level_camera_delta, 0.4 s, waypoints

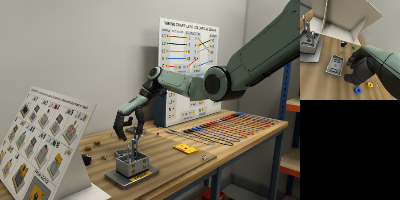R -72 323 925, 2 100 -8, -97 -1 -25, 30, tips 19 31 149, 31 80 150, 8 81 150, -13 48 80. Base. Camera 399, 0 19 98, 100 -2 0

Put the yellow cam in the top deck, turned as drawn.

R499506508501495500499t500500500i500500500m500500500r500500500
